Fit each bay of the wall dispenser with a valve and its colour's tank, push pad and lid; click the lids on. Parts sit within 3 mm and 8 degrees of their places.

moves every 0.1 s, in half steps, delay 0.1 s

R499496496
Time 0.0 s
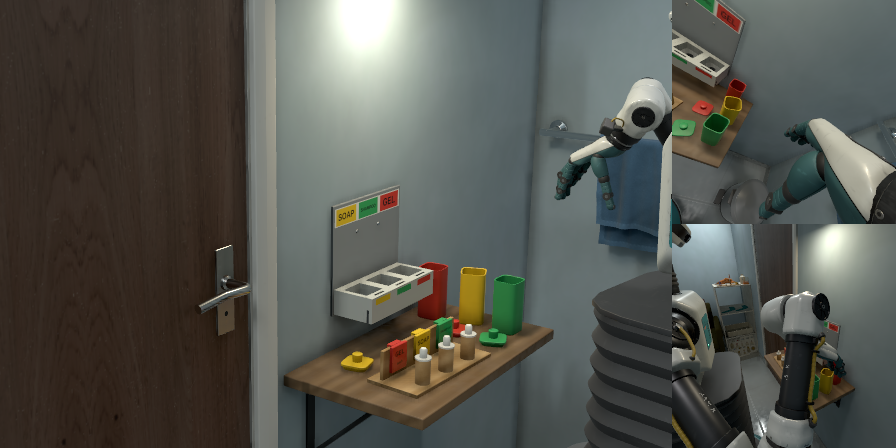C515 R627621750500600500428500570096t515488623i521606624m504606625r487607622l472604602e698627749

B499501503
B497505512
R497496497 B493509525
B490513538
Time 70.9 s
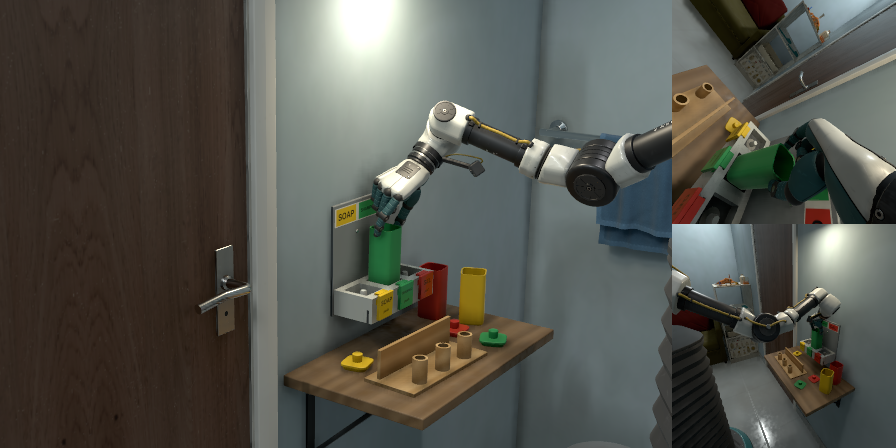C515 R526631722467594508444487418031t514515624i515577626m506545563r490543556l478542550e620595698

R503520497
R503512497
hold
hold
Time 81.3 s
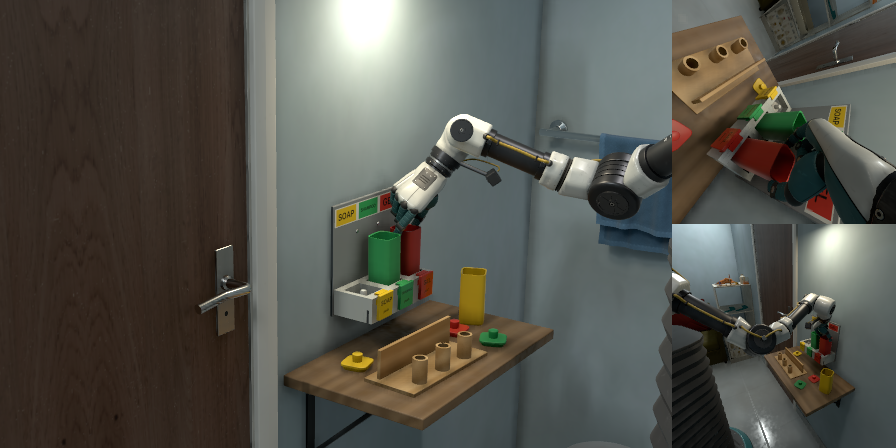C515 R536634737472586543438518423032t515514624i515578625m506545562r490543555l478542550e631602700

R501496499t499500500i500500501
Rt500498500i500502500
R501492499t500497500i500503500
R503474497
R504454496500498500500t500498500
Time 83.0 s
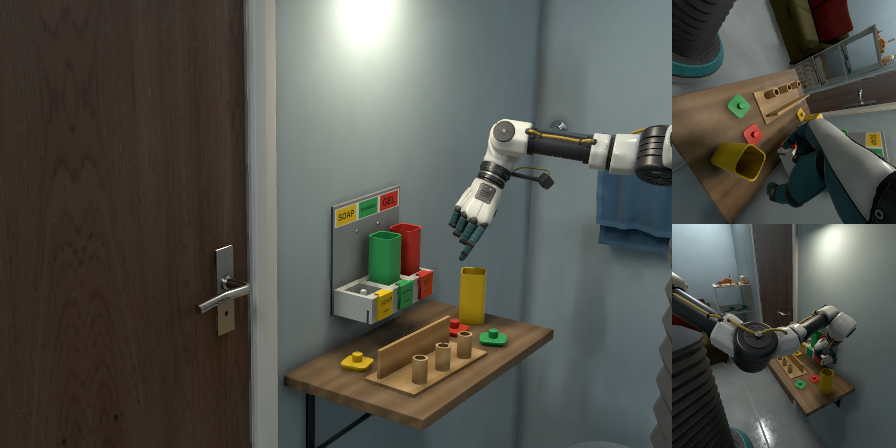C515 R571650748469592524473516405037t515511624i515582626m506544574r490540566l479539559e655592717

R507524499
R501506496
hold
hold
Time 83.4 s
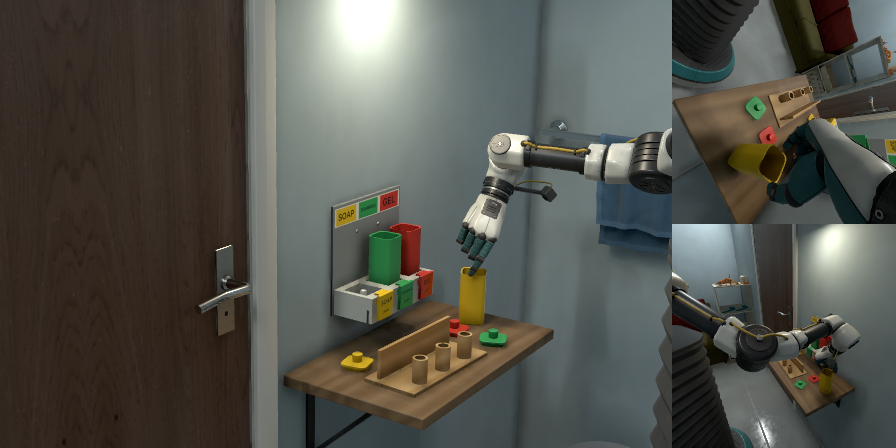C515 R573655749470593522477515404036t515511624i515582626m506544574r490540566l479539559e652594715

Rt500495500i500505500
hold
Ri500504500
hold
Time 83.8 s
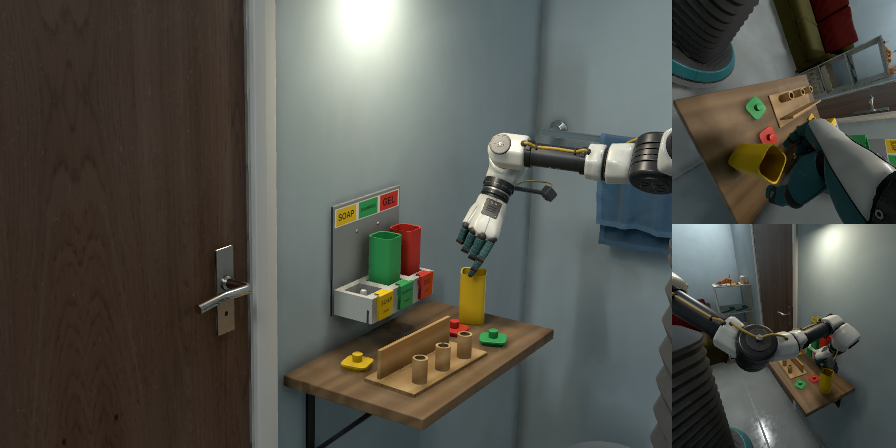C515 R573655749470593522477515404044t515507624i515587626m506544574r490540566l479539559e652594715

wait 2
R503510497503498500500t500506500i500497500
R503522497503496500500
R500524497t500506500i500496500
R500520497t500504500i500496500
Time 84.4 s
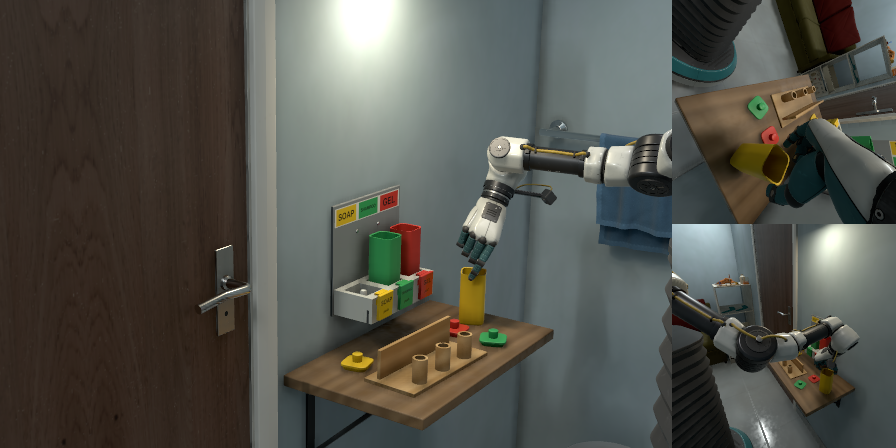C515 R573658749470593522479516404038t515512624i515584626m506544574r490540566l479539559e650596713

Rt500503500i500496500
Rt500498500i500496500
R503496497i500495500
Rt501503500i501497500
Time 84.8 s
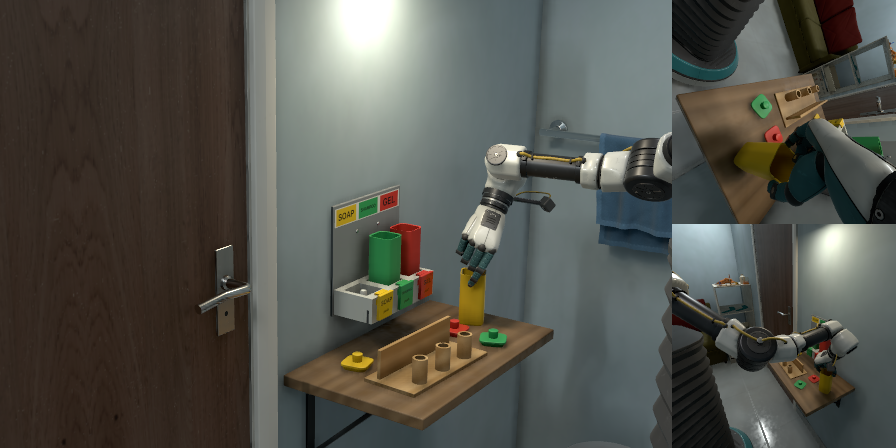C515 R573661749470593522479516404034t515513624i515581626m506544574r490540566l479539559e650597713

Rt501511499i501492499m500500498r500500498l500500498
R500492497t501516498i501487498m500500497r500500497
R497474494500504500500i501486498m500500497r500500497l501500497
R493454487500506500500t501515498i502484497m500500497r500500497
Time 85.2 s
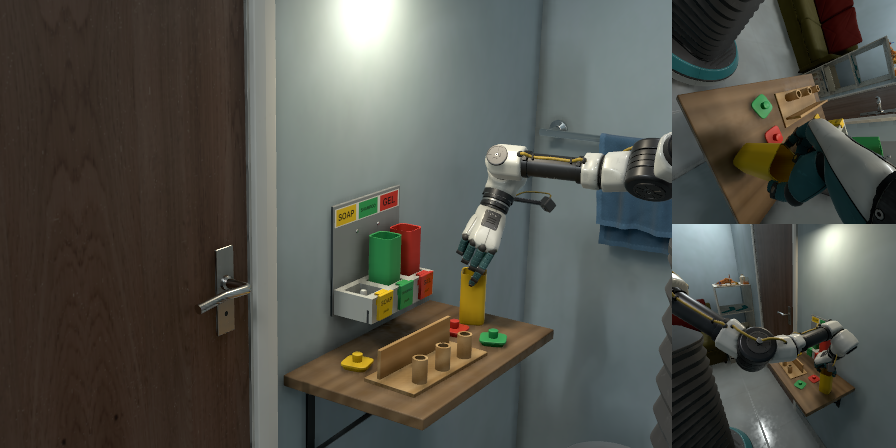C515 R573661749470593522479516404031t515515624i515578626m506544572r490540564l479539558e650597713

R479438464500510500500m500500497r500500497l501501498
R464432437500514500500m500500497r500500497l500500498
R451430420500514500500t501516498m500500497r500500497l500500498
R445434414500514500500
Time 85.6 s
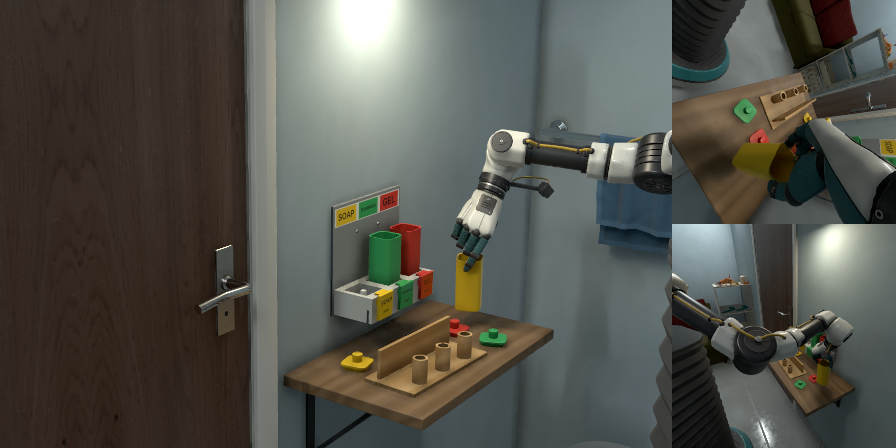C515 R569650742472593524472516405031t515515624i516577625m506544568r490540561l479540555e655594715

R442438411500512500500i501485498m500500497r500501497l500501498
R441442413499512501500
R438446413499512501500m500500497l500501498
R434448414500512500500
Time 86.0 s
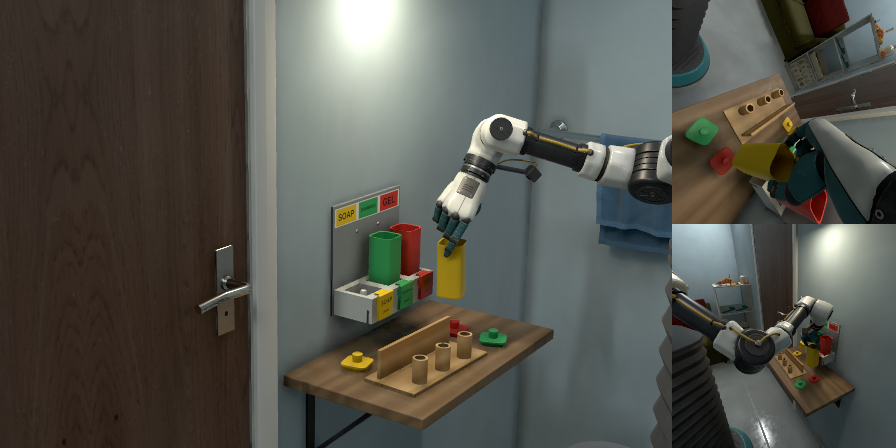C515 R557637725474593527463516408031t515515624i516578626m506544565r490541558l478540553e650599711

R427450418500512500500t501515498i501484497m500501498r500501499l500501499
R418454426500514500500
R410464447500516500500
R403472466500516500500i501485498r499502499
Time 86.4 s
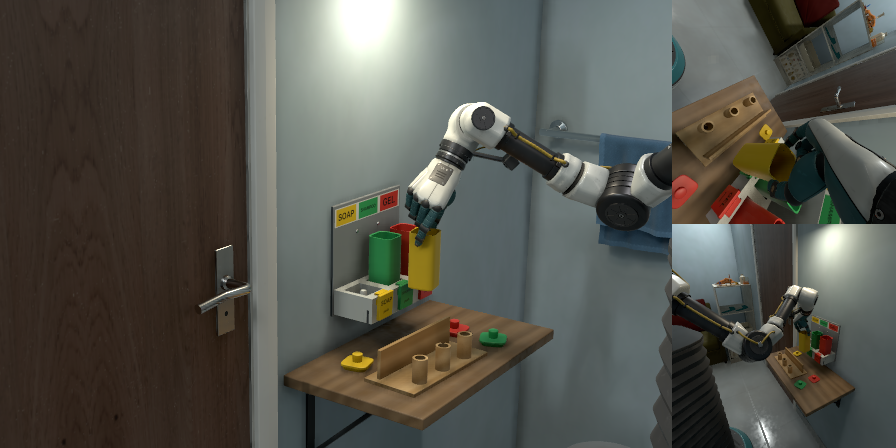C515 R542628708477593529455516412031t515515624i515578625m506545563r490542556l478542551e631607695

R403486491500516500500
R404496510501516501500
R429508516501516501500
R457516513501514501500
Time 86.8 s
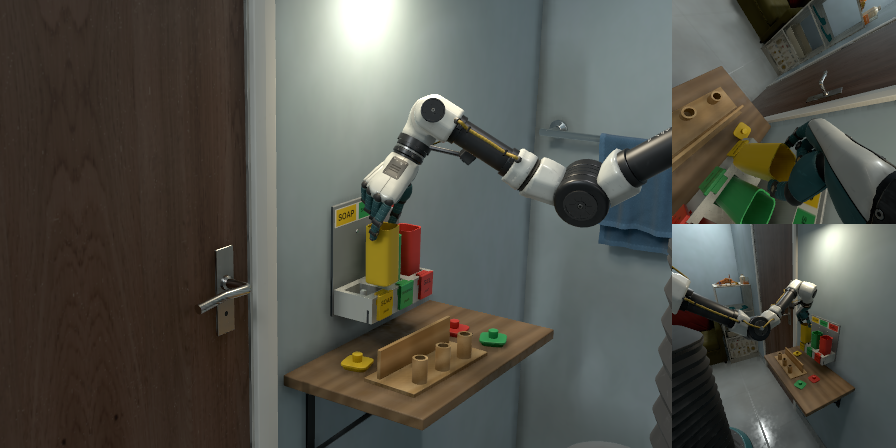C515 R519625705481593531444516419031t515515624i515578626m506545562r489543556l478542551e606597679

R484514510
hold
hold
hold
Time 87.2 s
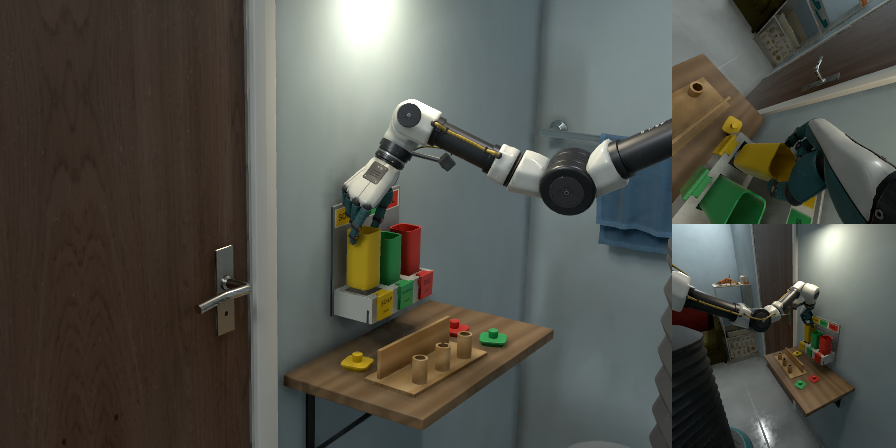C515 R515627707483593532440516422031t515515624i515578626m506545562r489543556l478542551e605595678

R501496499501500501500
hold
hold
hold
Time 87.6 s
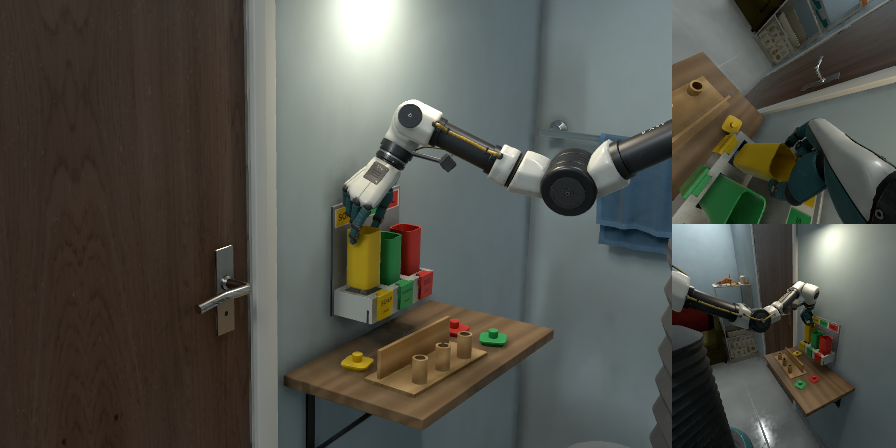C515 R515627707482593533440516422031t515515624i515578626m506545562r489543556l478542551e605595678

hold
R503496497
hold
R503500497497498500500
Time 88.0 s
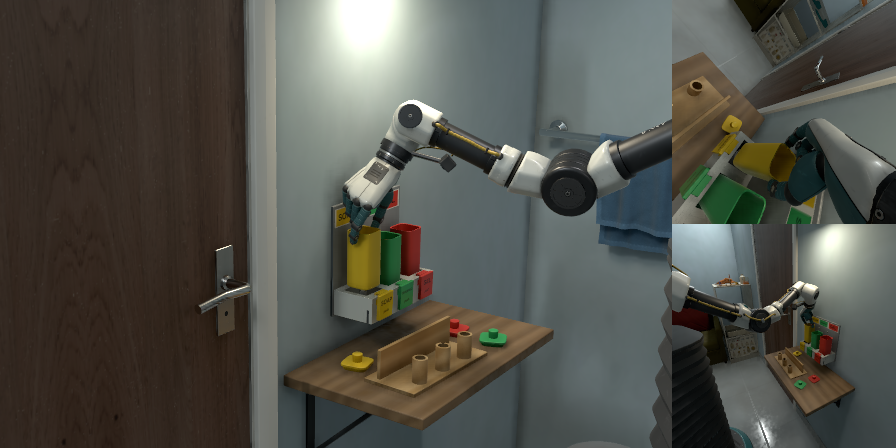C515 R515627707482593533440516422031t515515624i515578626m506545562r489543556l478542551e605595678

R504502499496496501500
R503502500
R504504499
R503510497
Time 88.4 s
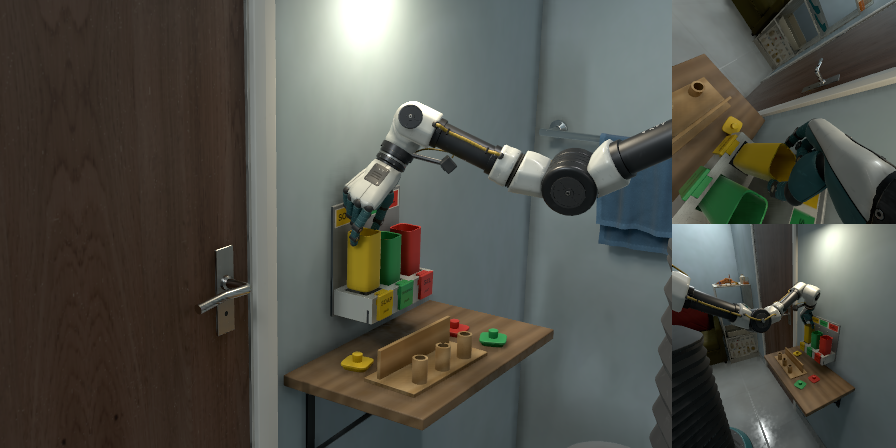C515 R515629707481593530441514420031t515515624i515578626m506545562r489543556l478542551e605595679

R503516497
R503520497
R503520497t500515498i502484497
R503512497
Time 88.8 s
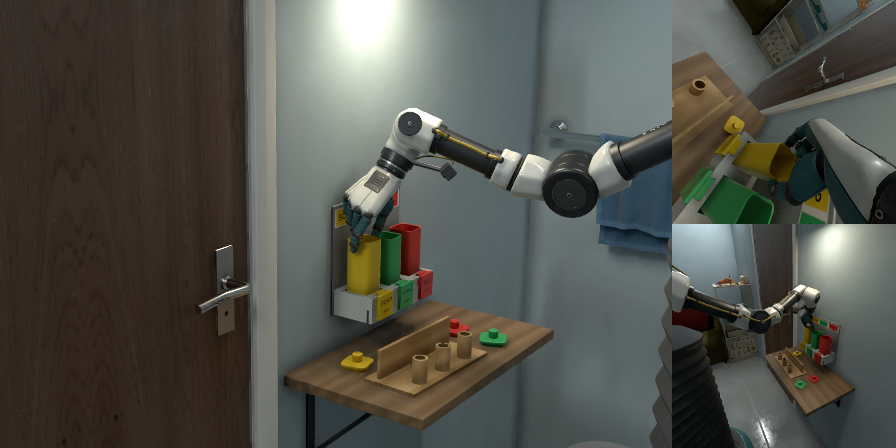C515 R515632707481593530441514420031t515515624i515578626m506545562r489543556l478542551e606596679

hold
hold
Rt500512498i501488498
R501494499t500505500i500496500
Rt500499500i500501500
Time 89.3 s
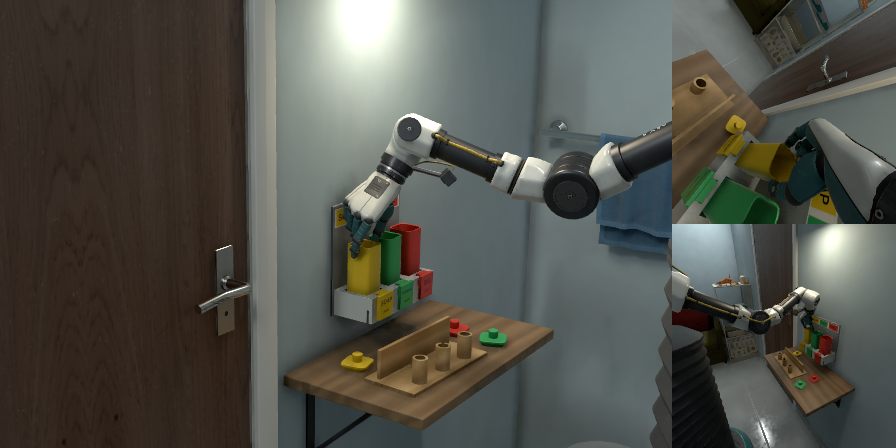C515 R515634707481593530441514420032t514515624i515578625m506545562r489543556l478542551e606597679

R503492497t500497500i500503500
R503474497t500496500i500503500
R504456496
R510456490499504501500t500499500m500499503r500498502l500499502
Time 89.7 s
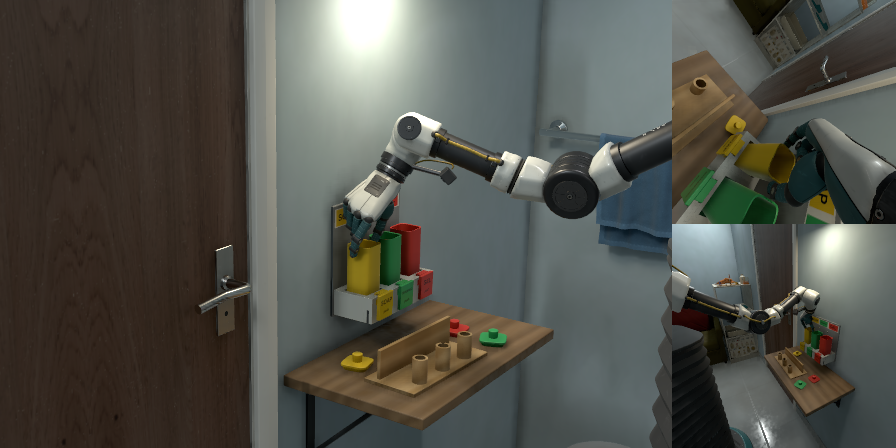C515 R515633707481593530441514420036t514512624i515581626m506545562r489543556l478542551e606596679

R519474482497508503500t501500500i500501500m500499506r500499504l501498503
R529502467497512506500r500498507l501498506
R538528450497514506500m500500506l500499504
R538556438497512506500m500500506r500500503l500500502
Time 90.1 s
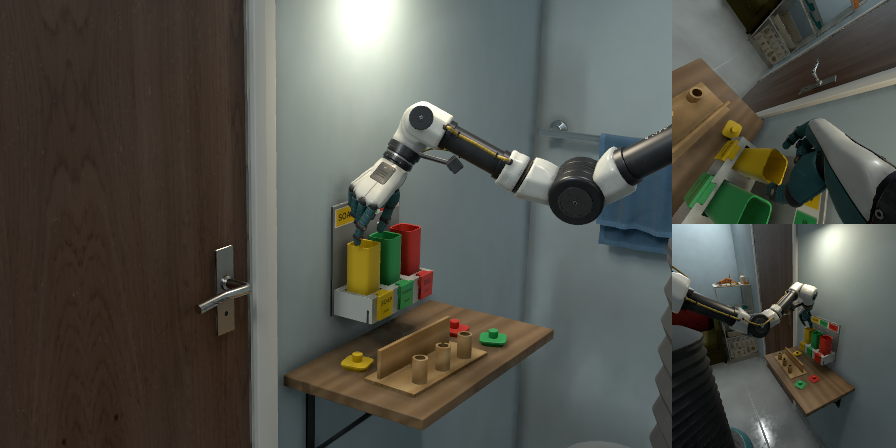C515 R519629703480593530436511424037t515511624i515582626m506544568r490541561l478539556e613605678

R532572438499510504500m500500505r500500502l500500502
R521584441499510504500r500500502
R511590445499510504500r500499503
R499594450499508504500r500500502l501500501
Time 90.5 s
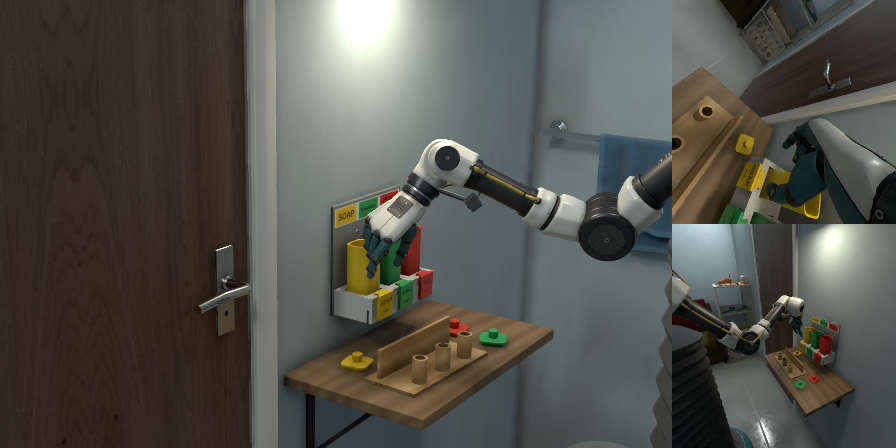C515 R525645691480593530429508430037t515511624i515582626m506544574r490541564l478539558e623617670

R491594459499508504500r500500501l501500501
R479584473499510504500
R469570485497510506500
R456554501498512507500
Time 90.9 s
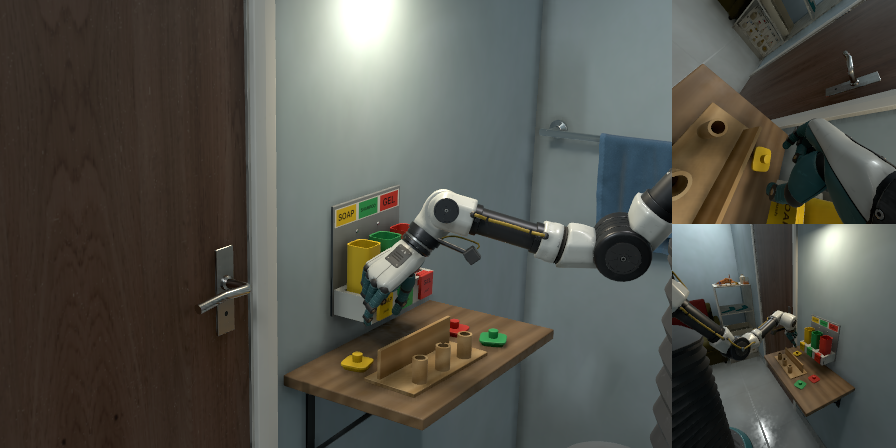C515 R522664684479593530425505434037t515511624i515582626m506544574r490541566l479539559e622619662

R450542512498512507500
R463534513500510506500
R483528508500508506500
R496514501
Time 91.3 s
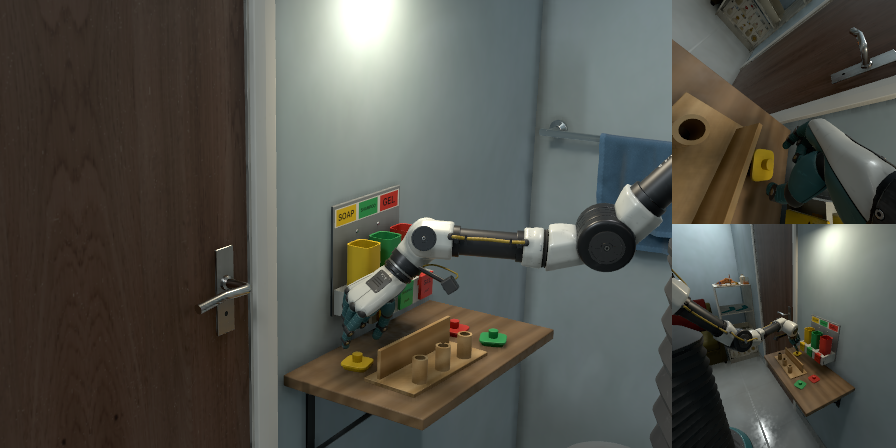C515 R513674686478593531420501440037t515511624i515582626m506544574r490541566l479539559e615614661

hold
R501494499
hold
hold
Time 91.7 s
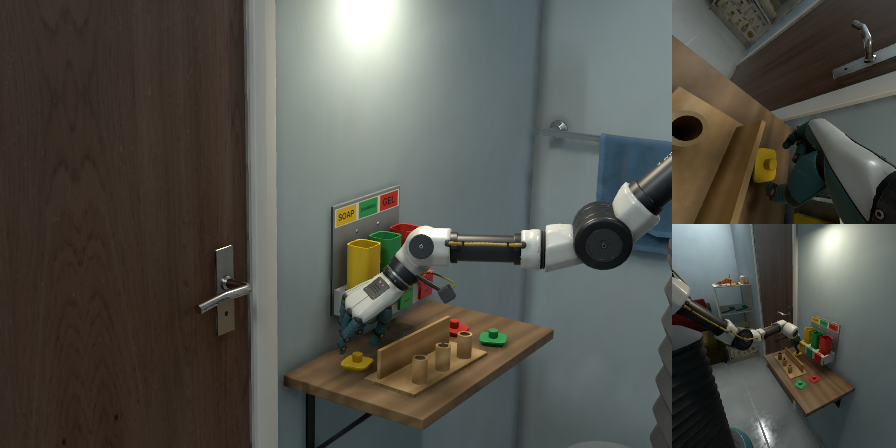C515 R513675686477592531419500441037t515511624i515582626m506544574r490541566l479539559e615614661

hold
hold
R501494501
hold
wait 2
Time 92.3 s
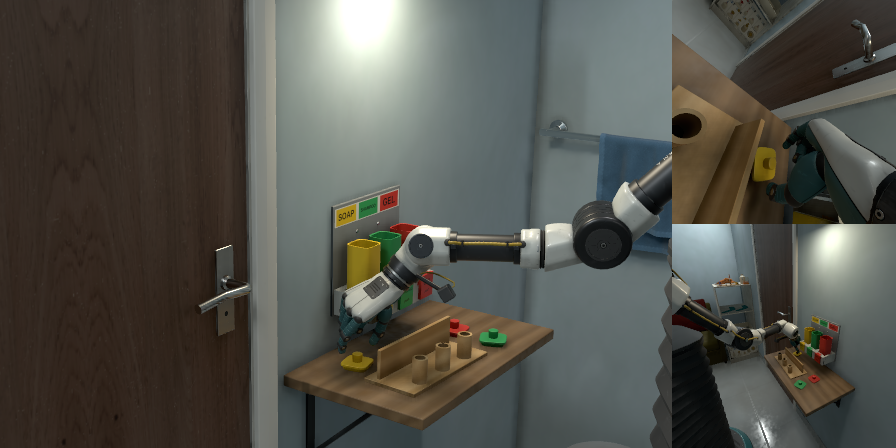C515 R512675686477592531419500441037t515511624i515582626m506544574r490541566l479539559e615614661

Rt500512500i500489500
Rt500504500i500496500
Rt500503500i500497500
Rt500503500i500495500
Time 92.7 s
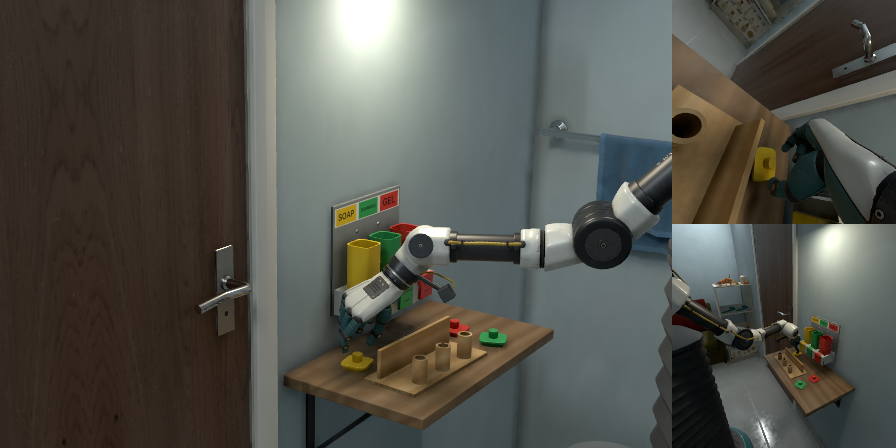C515 R512675686477592531419500441029t515516624i515577626m506544574r490541566l479539559e615614661

Rt500503500
Rt500504500
Rt500501500i500497500
Rt500507499i500492498m500500499r500500499l500500499
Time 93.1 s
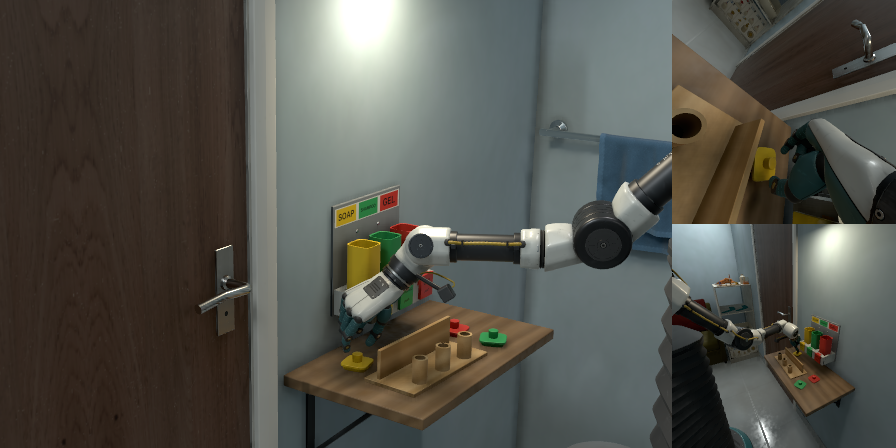C515 R512675686477592531419500441022t515520624i515571626m506544574r490541566l479539559e615614661

Rt500503500i500500499m500500501r500499500l500500501
Ri500502500m500500501l500500501
hold
hold
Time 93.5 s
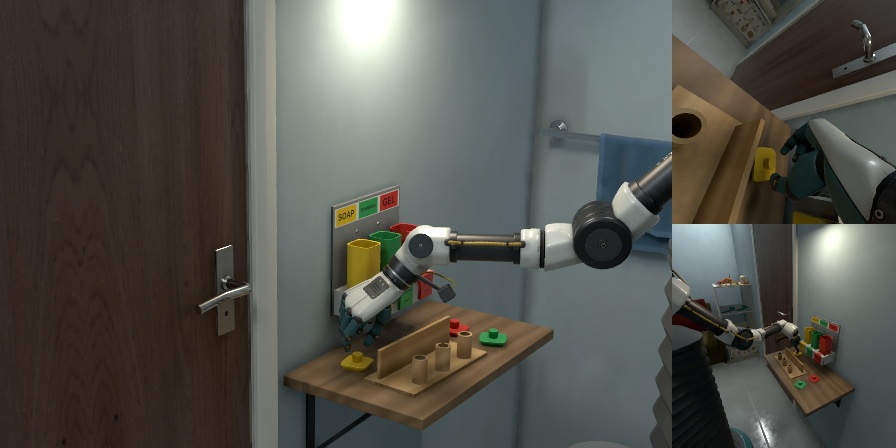C515 R512675686477592531419500441019t515523624i515570625m506544574r490540566l478539560e615614661

R501506496500502500500t500505500i500496500
R503516494r500501500
R501520496t500505500i500495500
R500514497t500504500i500496500
R501508499t500504500i500496500
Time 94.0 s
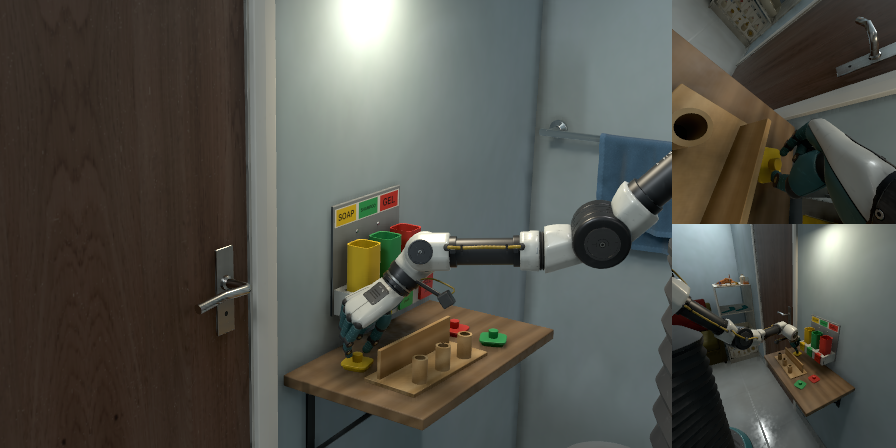C515 R512679686478592531419500442012t515528624i516566625m506544574r490540566l478539560e613613660

Rt500504500i500495500
R503496497t500504500i500495500
Rt500501500i500499500
R503496497t501517494i502483494m500500498r500500498l501500498
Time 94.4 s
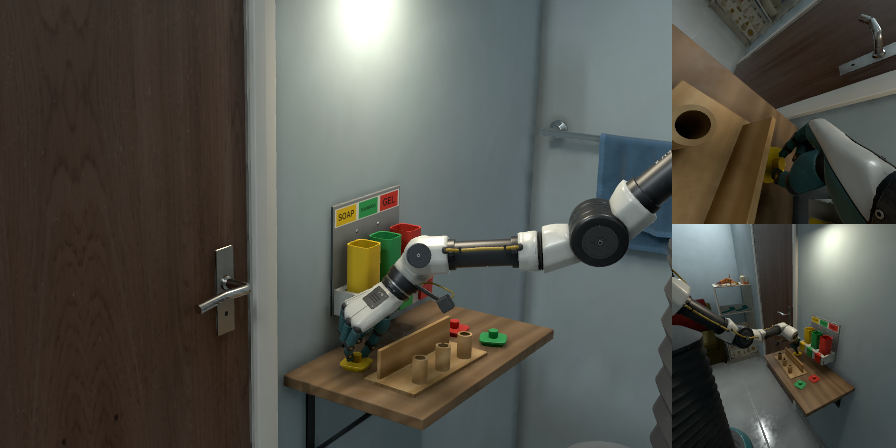C515 R512680686478592531419500442007t515531625i516563626m506544575r490540566l478539560e613613660

R501492499t504534484i506468484m500500497r500500497
R501470499500502500500t506543475i509459474m500500497r500500497l501500497
R501442499t506541476m500500497r500500497
R499414496500504500500t506542476i509458474m500500497r500500497l501500497
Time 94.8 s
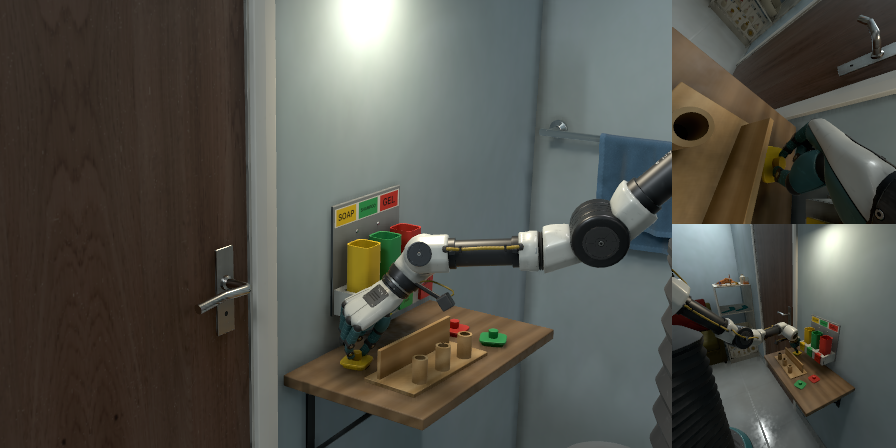C515 R512678686478592531418500442003t515534624i516561625m506544572r490540564l479539558e614613660

R496396496501506501500t505540477i509457473m500500497r500500497
R494390494m500500497r500500497l500500498
R492390497500504500500m500500497r500501497l500500498
R490388501500506500500
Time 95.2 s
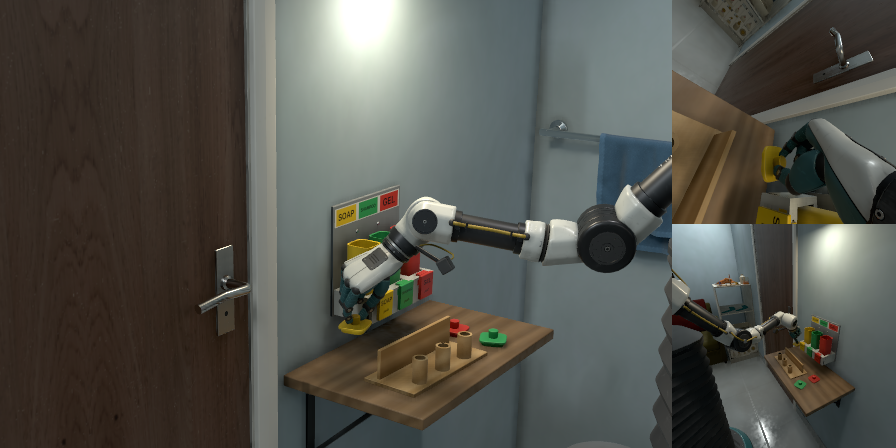C515 R511656685478592532417499445003t515536623i516563625m506544568r490540560l479540554e615614661

R490390507500508500500m500500497r500501498l500501498
R493392518499508501500
R497398531499506501500
R505414543500506500500t507539478m500501498r500501499l500501499
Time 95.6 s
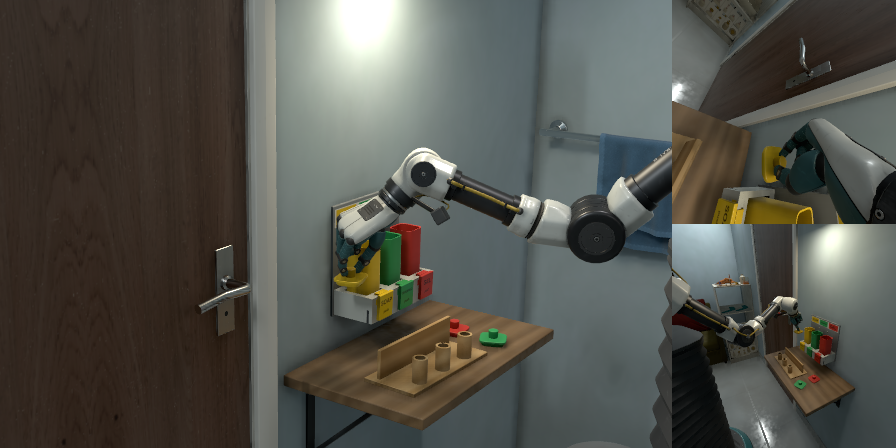C515 R509634688479592533414499450003t514536623i516563625m506544565r490541557l478541552e610609664

R512434553500508500500
R521460563499508501500
R528480567499508501500r499501499
R527502554500508500500
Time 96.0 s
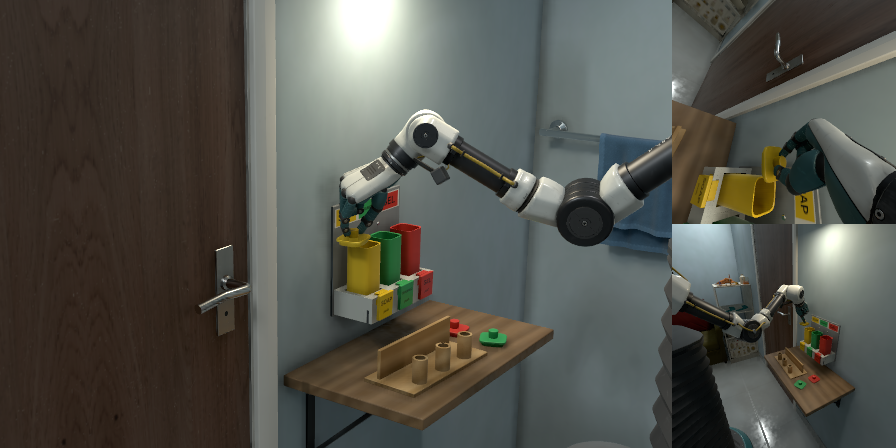C515 R511623699480592533411498454003t515536623i516563625m506545563r490542557l478541551e610606670

R519514531500506500500
R508512511
hold
hold
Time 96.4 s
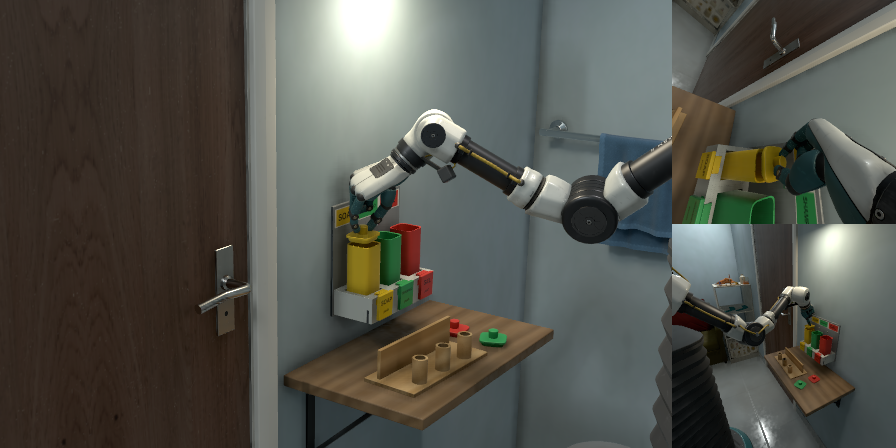C515 R515625707482592533410498457003t515536623i516563625m506545563r490543556l478541551e613607676

R503496497
hold
hold
hold
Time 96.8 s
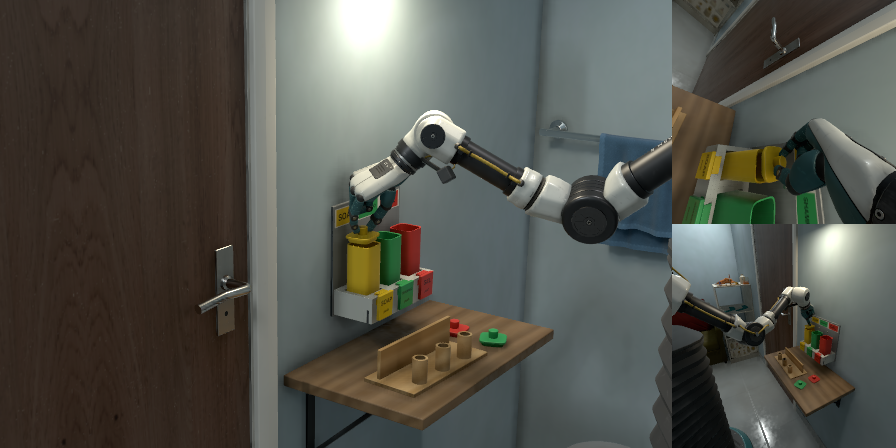C515 R515625707482592534410498457003t515536623i516563625m506545563r490543556l478541551e613607676

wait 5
R503496497
hold
hold
R506500497497510506500
R509506497494520511500
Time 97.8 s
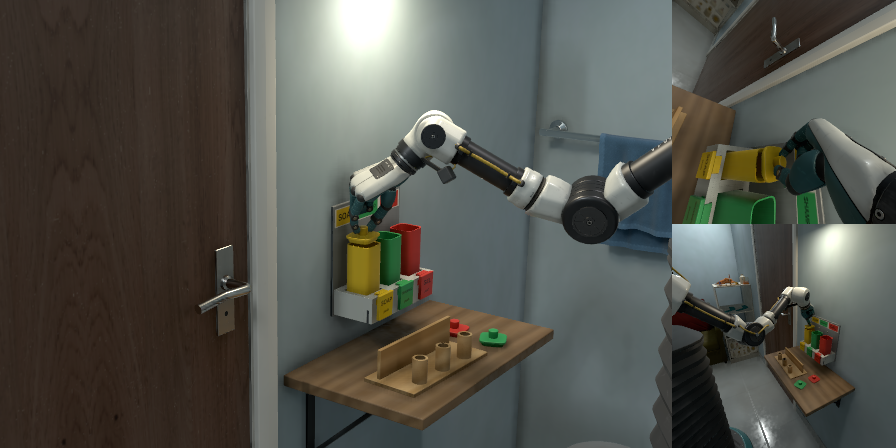C515 R515625707482592533409497458003t515536623i516563625m506545563r490543556l478541551e614607676

R509510497496516510500
R506512497
R503514497
R500518497
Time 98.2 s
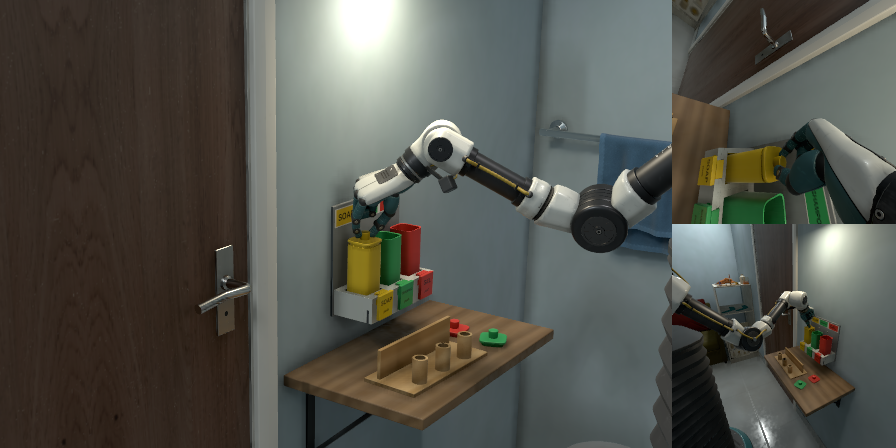C515 R516628707480592533406492466003t515536623i516563625m506545563r490543556l478541551e617611676

R500520497
R503528497
R503528497t509538478i510456472
Rt508539477i509456474
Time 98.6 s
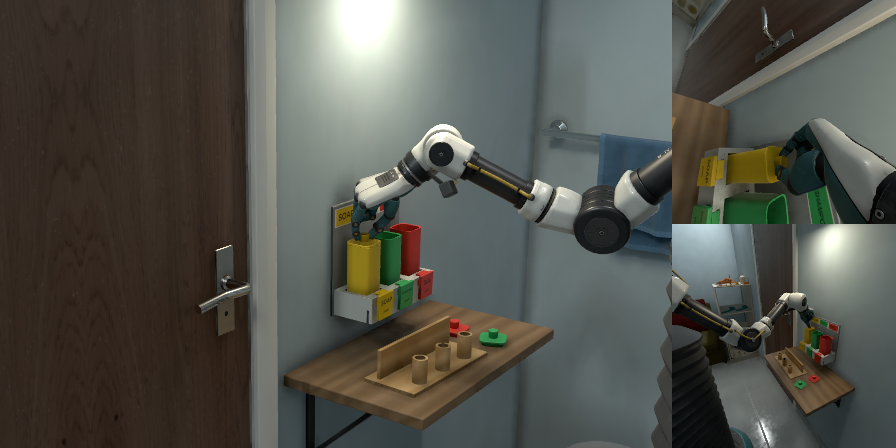C515 R516629707478592534406490466002t513537623i515564625m506545563r490543556l478541551e618611675

R500514497
R500502497
R499494499
R501486499
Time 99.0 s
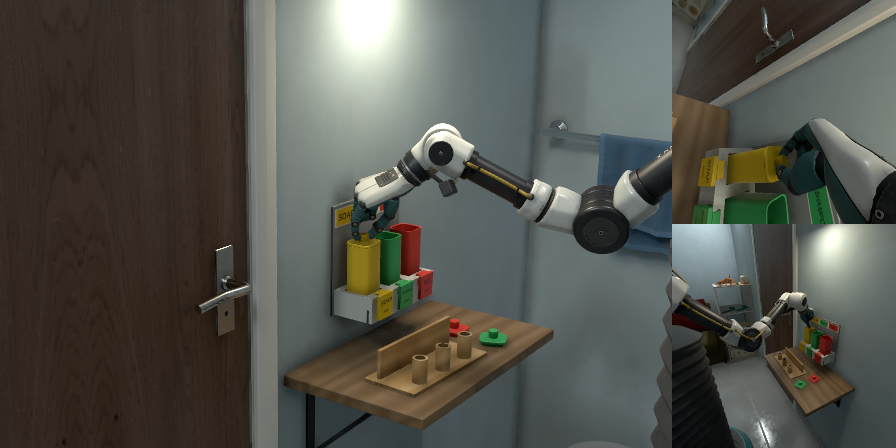C515 R516628707479592533406491466002t513538622i515564625m506545563r490543556l478541551e618611675

R503486497
hold
hold
R503494497
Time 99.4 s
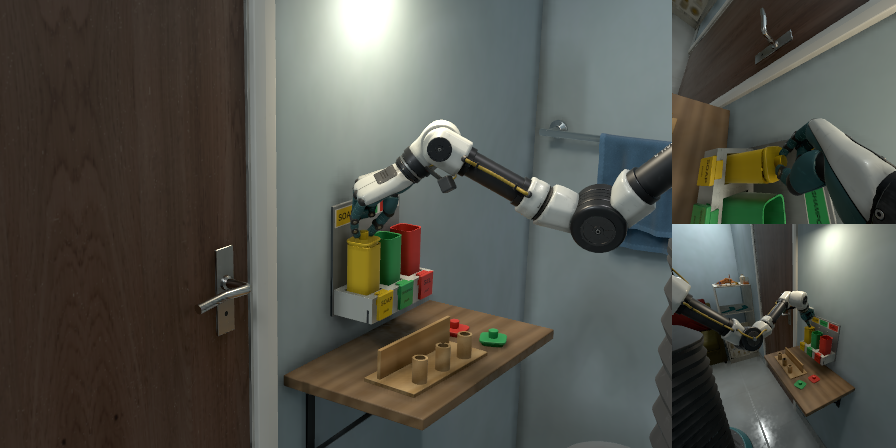C515 R516627707480592533406492466002t513538622i516564625m506545563r490543556l478541551e617611676

hold
R501490499
R501482499
R503482497
R503488497
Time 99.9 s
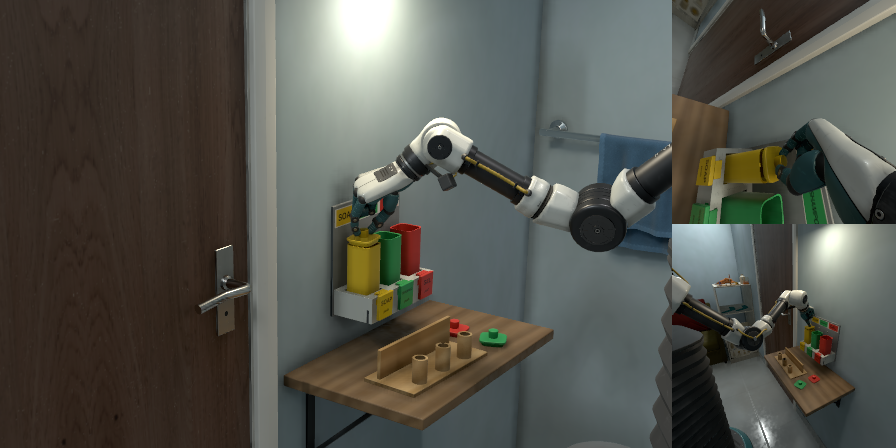C515 R516625707480592533406492466002t513538622i516564625m506545563r490543556l478541551e617610676

hold
hold
hold
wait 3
R504502499497502506500
